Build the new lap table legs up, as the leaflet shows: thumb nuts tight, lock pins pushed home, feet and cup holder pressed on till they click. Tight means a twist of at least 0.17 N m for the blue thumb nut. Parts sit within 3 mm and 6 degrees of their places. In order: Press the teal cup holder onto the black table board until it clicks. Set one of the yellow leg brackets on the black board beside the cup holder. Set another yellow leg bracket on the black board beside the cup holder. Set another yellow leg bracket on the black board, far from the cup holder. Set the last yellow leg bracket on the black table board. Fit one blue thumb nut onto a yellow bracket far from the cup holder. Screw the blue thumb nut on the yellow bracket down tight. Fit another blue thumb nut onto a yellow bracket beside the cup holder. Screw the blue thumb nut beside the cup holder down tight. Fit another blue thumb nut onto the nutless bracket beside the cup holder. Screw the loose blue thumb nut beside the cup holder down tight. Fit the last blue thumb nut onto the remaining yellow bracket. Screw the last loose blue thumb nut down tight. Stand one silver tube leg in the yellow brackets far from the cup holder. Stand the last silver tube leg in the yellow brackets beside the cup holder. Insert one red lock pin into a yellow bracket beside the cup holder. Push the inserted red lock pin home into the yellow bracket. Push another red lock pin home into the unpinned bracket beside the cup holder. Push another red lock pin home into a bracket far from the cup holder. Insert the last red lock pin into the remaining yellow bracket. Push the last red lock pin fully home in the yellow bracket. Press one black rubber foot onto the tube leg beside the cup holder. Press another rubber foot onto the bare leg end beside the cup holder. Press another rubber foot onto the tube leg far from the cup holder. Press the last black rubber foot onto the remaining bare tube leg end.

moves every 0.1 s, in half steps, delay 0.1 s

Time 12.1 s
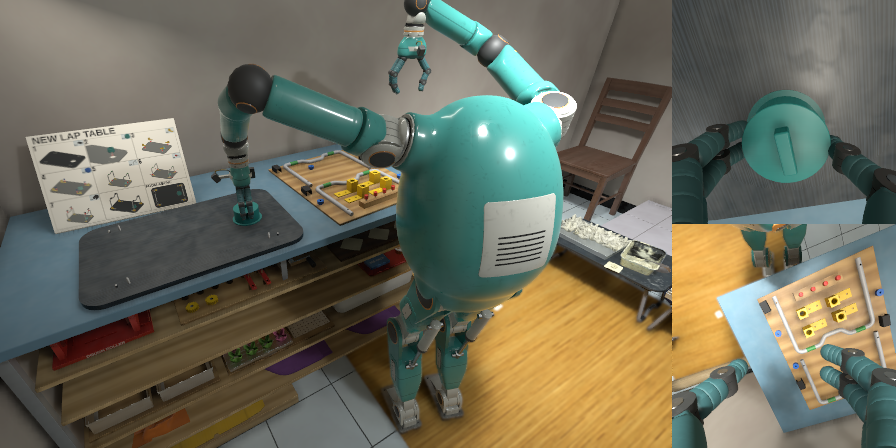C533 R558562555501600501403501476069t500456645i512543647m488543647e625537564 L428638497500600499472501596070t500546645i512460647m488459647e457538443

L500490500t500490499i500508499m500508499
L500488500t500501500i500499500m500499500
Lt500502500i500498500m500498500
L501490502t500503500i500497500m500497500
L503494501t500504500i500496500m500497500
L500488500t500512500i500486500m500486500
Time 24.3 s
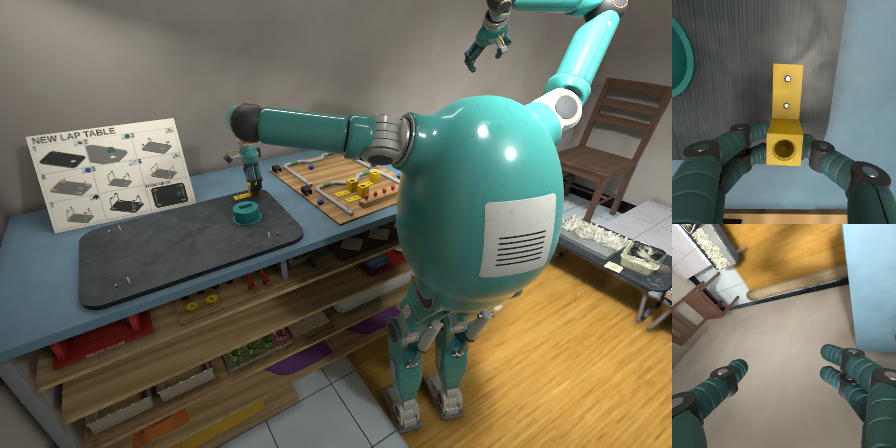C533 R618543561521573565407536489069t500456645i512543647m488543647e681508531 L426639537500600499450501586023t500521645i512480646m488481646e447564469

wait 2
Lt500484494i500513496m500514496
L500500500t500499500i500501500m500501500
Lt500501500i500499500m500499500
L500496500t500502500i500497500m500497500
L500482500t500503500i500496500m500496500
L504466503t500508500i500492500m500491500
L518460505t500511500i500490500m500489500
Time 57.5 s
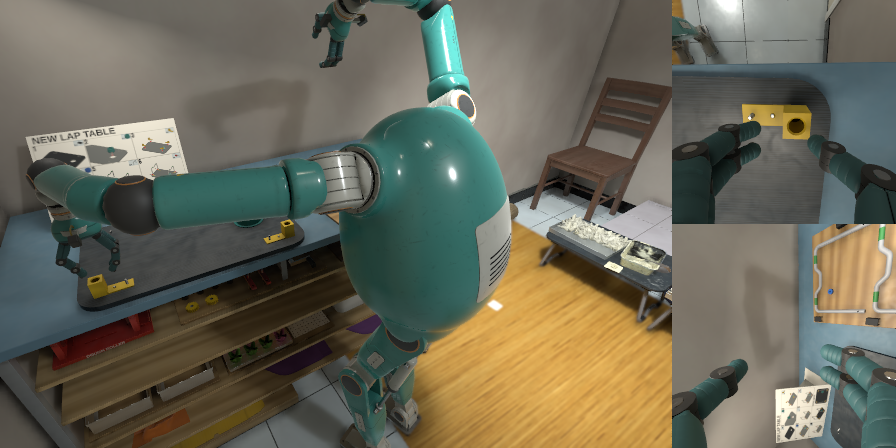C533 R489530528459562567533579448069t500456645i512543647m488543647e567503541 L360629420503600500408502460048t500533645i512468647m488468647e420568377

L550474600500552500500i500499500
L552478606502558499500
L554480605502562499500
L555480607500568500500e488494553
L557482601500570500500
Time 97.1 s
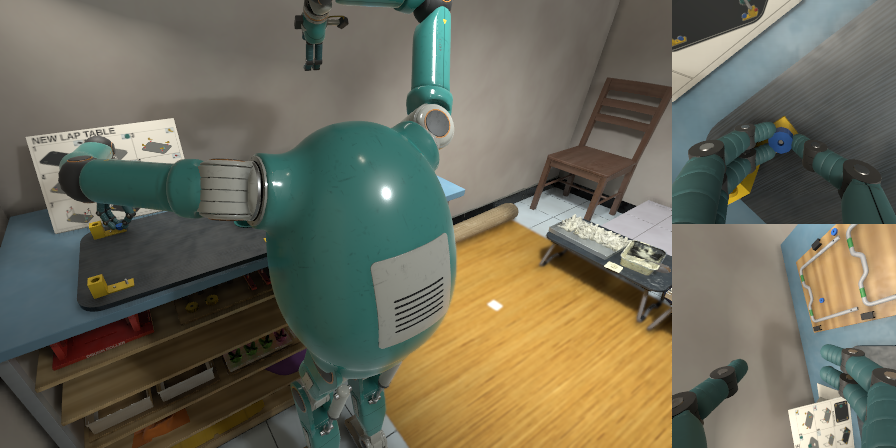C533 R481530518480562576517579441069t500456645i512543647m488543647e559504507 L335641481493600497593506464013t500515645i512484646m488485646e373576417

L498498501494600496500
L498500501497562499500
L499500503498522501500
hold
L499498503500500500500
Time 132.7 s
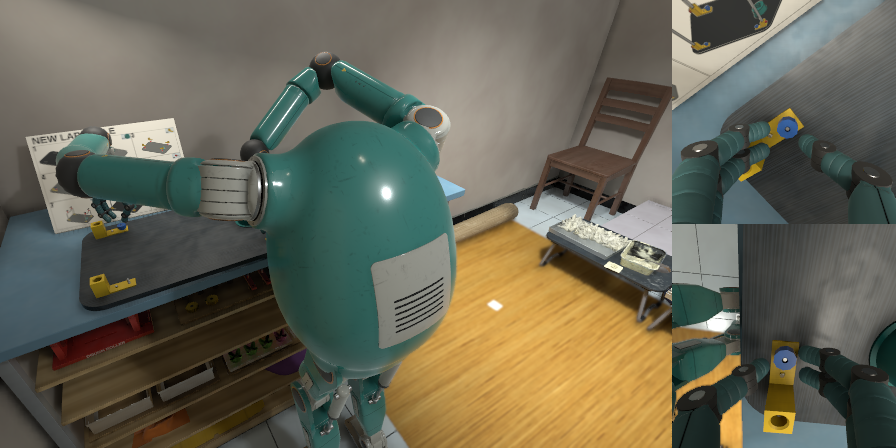C533 R452641466506600503421503562028t500477646i512522646m488522646e494543509 L335635481492600497599507484027t500523645i512479647m488479647e373573417

R501500502494390496500e505520515
R499500503494390496500
R499500503493390495500e503520510
R499500503493390495500
R499500503492390497500
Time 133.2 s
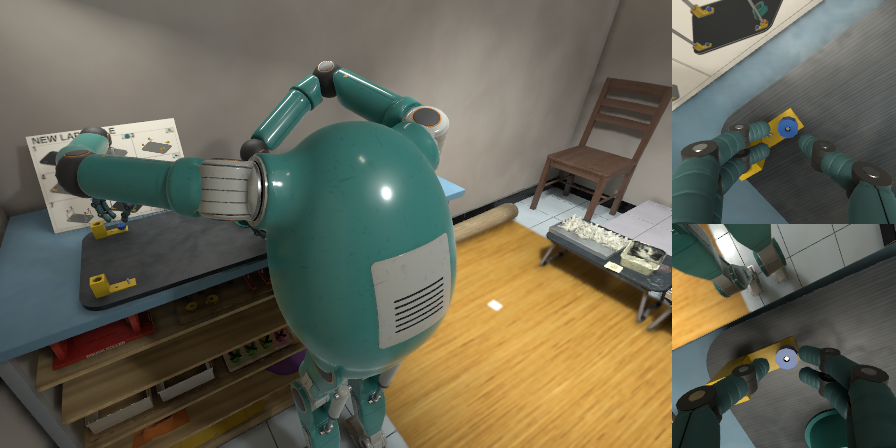C533 R452641466507600503407508463028t500477646i512522646m488522646e495549513 L335634481492600497599507484027t500523645i512479647m488479647e373573417

R499502503492390497500e502516508
R498500501494390496500
R497500499494390496500
R497500499493388495500e499514503
R498502501494388496500
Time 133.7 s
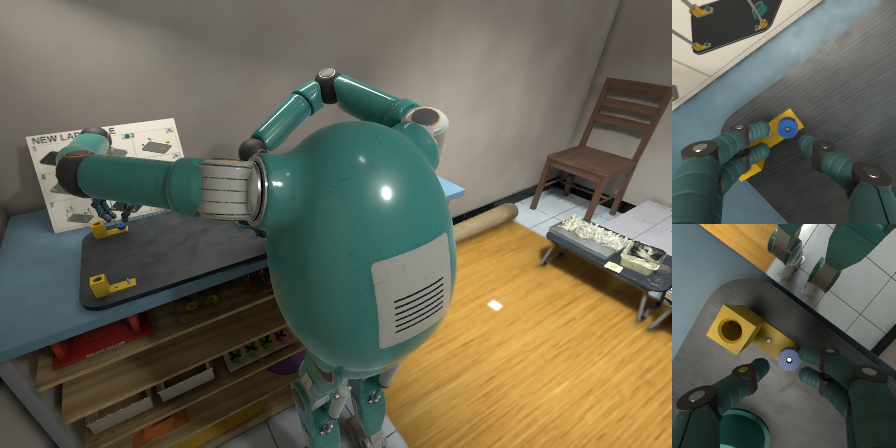C533 R452641467508600503485504401028t500477646i512522646m488522646e495554515 L335634481492600497599507484027t500523645i512479647m488479647e373573417

R497500499494390496500
R499500498493390495500e499512503
R499500498492390497500
R499500498492390497500e501508502
R500502500494390496500
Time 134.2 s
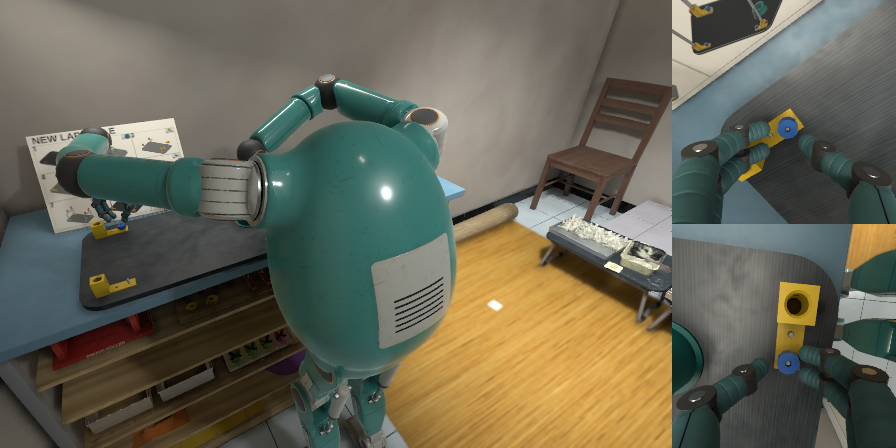C533 R451641466508600504579497438028t500477646i512522646m488522646e495557516 L335635481492600497599507484027t500523645i512479647m488479647e373573417

R499504498494390496500
R499510498493390495500e498512501
R499512498493390495500e498510501
R502512499494396496500e499510503
R503508501495436498500
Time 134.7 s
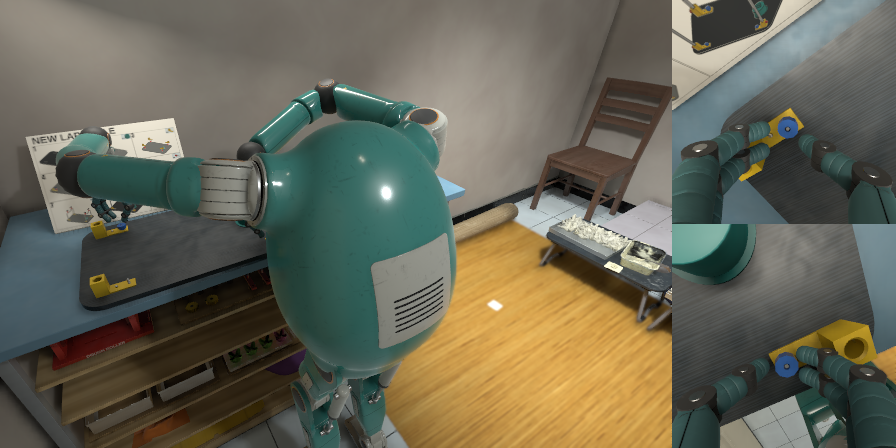C533 R451643466507600505593491536026t500477646i512519646m488522646e495560516 L334635481492600497599507484027t500523645i512479647m488479647e373573417

R503504501498478501500i500503501
Ri500503501
Rm500502501
Rt500505500i500497501m500498501
R502502504500504500500i500495500m500496501
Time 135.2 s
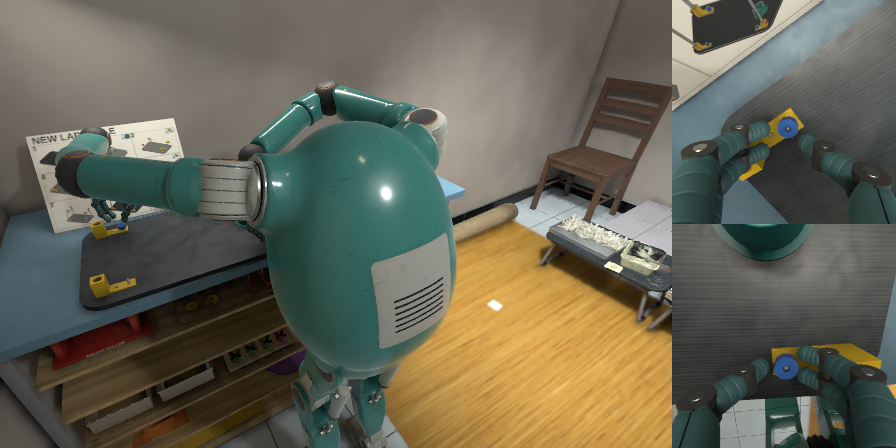C533 R451643465506600505584492554026t500478646i512521647m488520646e495561516 L335634481492600497599507484027t500523645i512479647m488479647e373573417

R502500504500508500500t500505500i500495500m500495500
R501500502500510500500t500501499i500498499m500499499
R500500500500518500500t500506497i500496498m500496498
R500500500504550503500t500509497i500494498m500494498
R498500501506584504500t500507498i500496499m500495499
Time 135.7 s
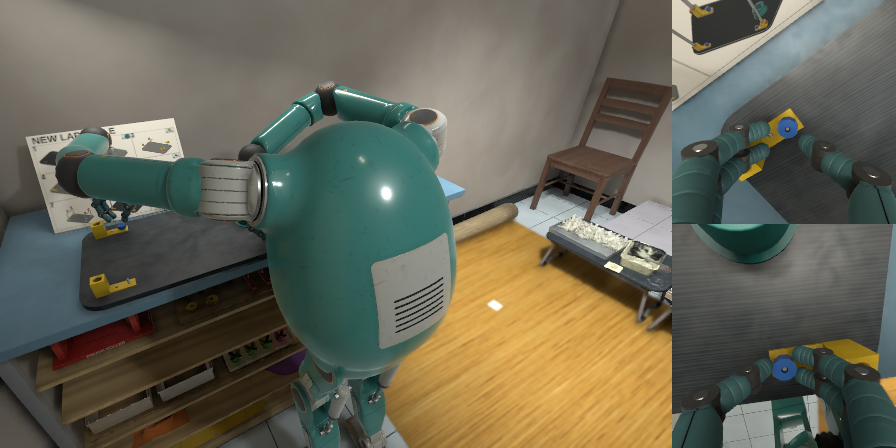C533 R451644466507600505593492535016t500482645i512514645m488517646e495561516 L335634481492600497599507484027t500523645i512479647m488479647e373573417

R499500503506600504500e498490496
R500500504506602504500t500506498i500498499m500493498
R500498504508602503500t500508497i500496498m500492497
R499500503508604503500t500509497i500495498m500490497e499492498
R499500503506604504500t500510496i500494498m500489496
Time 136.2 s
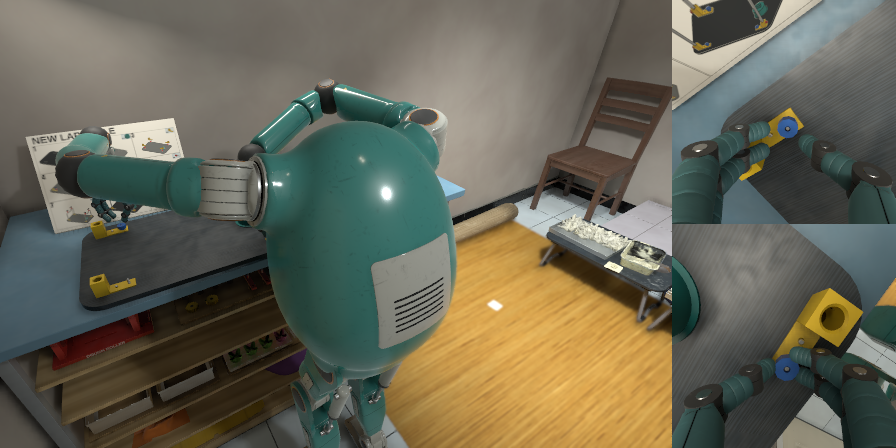C533 R451644466508600505582496443014t500484645i512513645m488517646e495559515 L335634481492600497599507484027t500523645i512479647m488479647e373573417

R499498503507604505500t500511496i500493498m500488496
R499498503509604504500t500512495i500492497m500487496e501486497
R499500503508602503500
R499500503506604504500t500511495
R499500503507602505500e502486499
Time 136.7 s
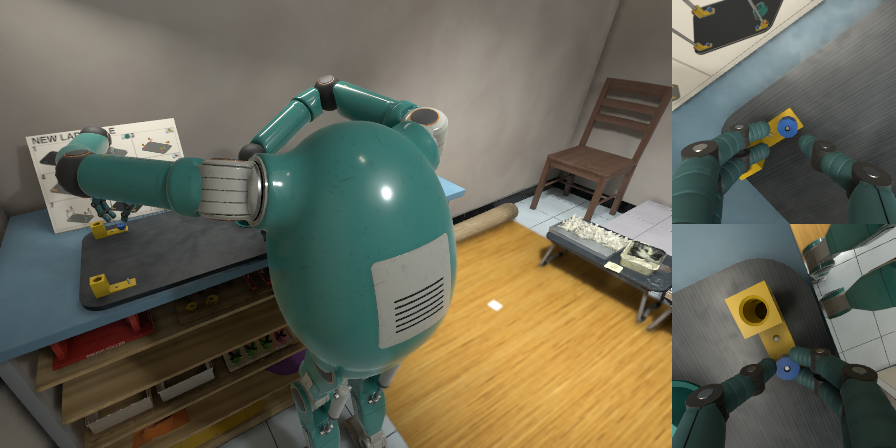C533 R452644466509600503509503400013t500485645i512513645m488517646e495557515 L335634481492600497599507484027t500523645i512479647m488479647e373573417

R499498503509602504500i500492497
R499498503508604503500
R498500501506604504500e500484496
R499498503508604503500
R499498503508604503500
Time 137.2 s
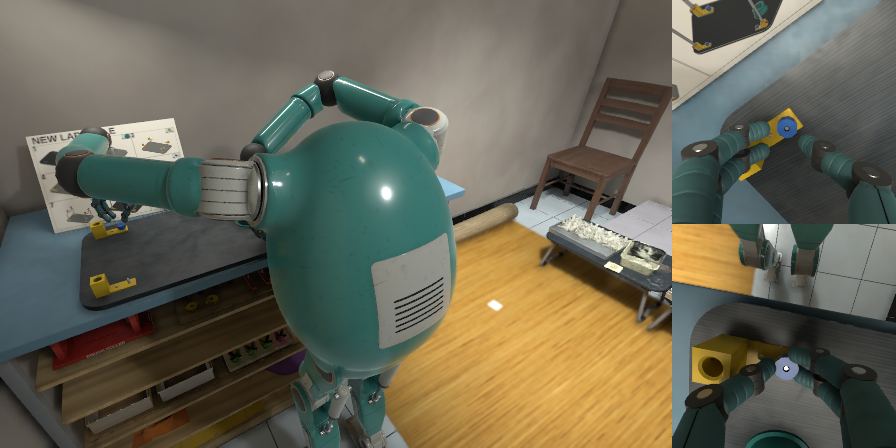C533 R452644466507600503417507445013t500484645i512512645m488516646e495553514 L335634481492600497599507484027t500523645i512479647m488479647e373573417

R500500500508602503500e498482492
R500498500506602504500
R500498500506596504500
R501500502505560502500
R503498501502522499500
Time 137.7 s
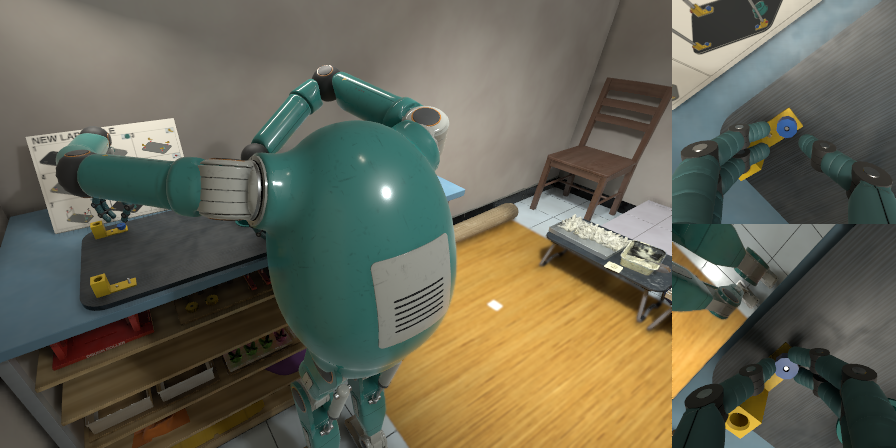C533 R452644466506600503403505525013t500484645i512512645m488516646e494550512 L335635481492600497599507484027t500523645i512479647m488479647e373573417

hold
hold
R502498504503534501500t500515493i500491497m500487495e497488495
R500500504505570502500t500521489i500486494m500482492
R501498502505582502500t500522489m500481492
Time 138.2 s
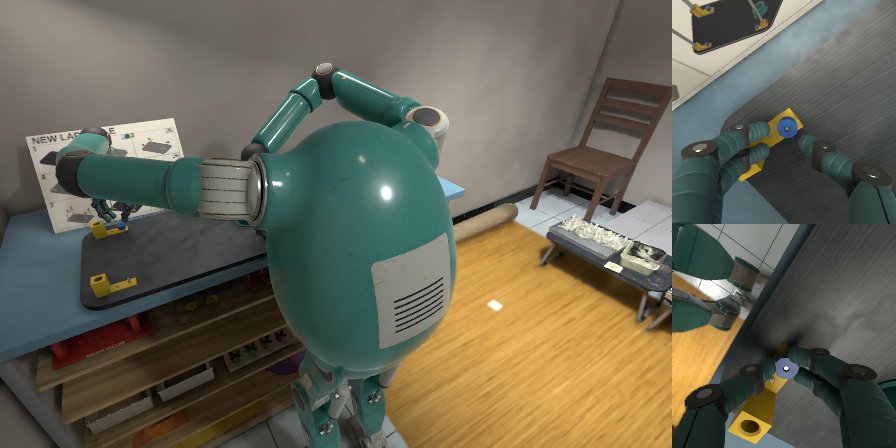C533 R452644466506600503414503550012t500484645i512511644m488516646e494548512 L335635481492600496599507484027t500523645i512479647m488479647e373573417

R501498502505584502500t500523489i500485494m500480492e496482488
R500498500505584502500
R500498500505580502500
R502498499503550501500m500478491
Ri500491496m500476489
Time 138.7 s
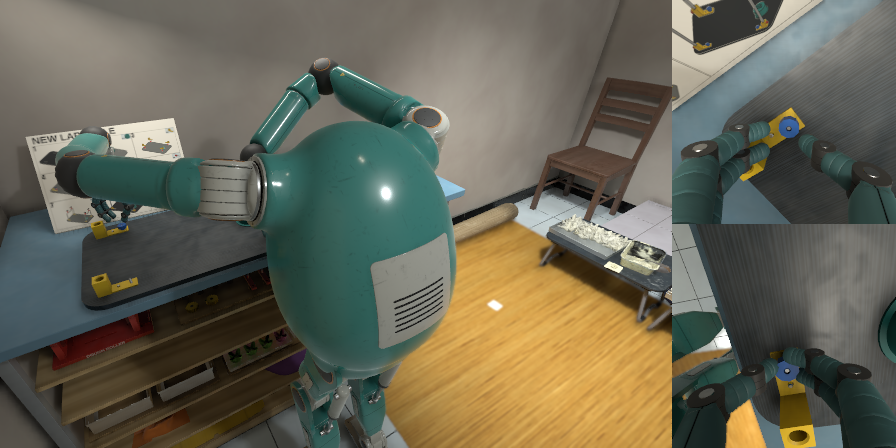C533 R451644466506600504465498594008t500487644i512506643m488518647e493544509 L334634481492600497599507484027t500523645i512479647m488479647e373573417

Rt500520490i500494497m500475489
hold
R504500500502506499500t500518491i500496498m500476490
R505498502503534501500
R504498504503560501500m500477490e500482491
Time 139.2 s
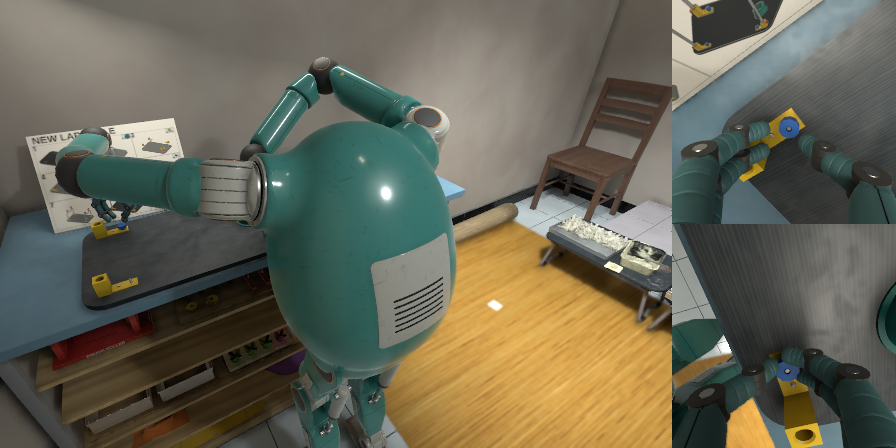C533 R451644466505600504476497597008t500487644i512506643m488518647e493544509 L334635481492600497599507484027t500523645i512479647m488479647e373573417

R505500502503546501500
Ri500496499
R504498500t500517492i500497499m500476490
hold
Rt500513494i500498499m500481493
Rt500505498i500499499m500493498
R504496500t500499500i500501500m500501500
R508494503499496498500t500498500i500502500m500502500
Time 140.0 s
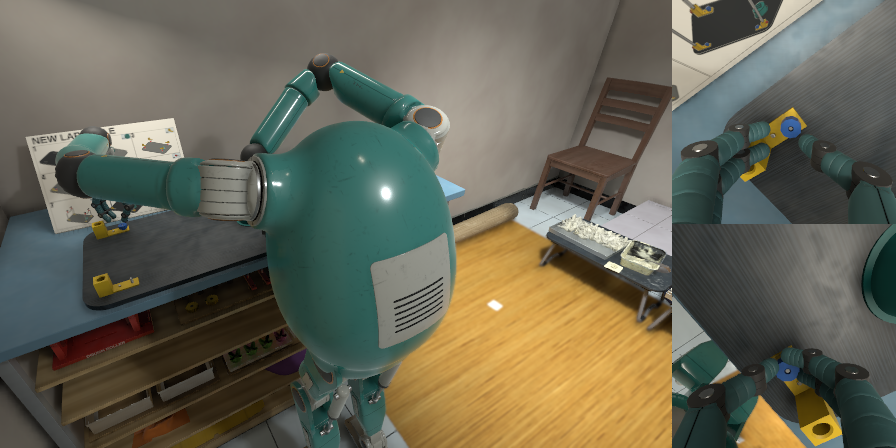C533 R451644466505600505495496600009t500486645i512506643m488519648e492542507 L335635481492600497599507484027t500523645i512479647m488479647e373573417

R510494506499484498500t500497500i500504501m500503500
R509494504496454497500t500496500i500506501m500504500
R506494504494424496500t500494500i500514502m500502499
R504498503494412496500i500516502m500500499
R501502502494410496500i500515502e504516512
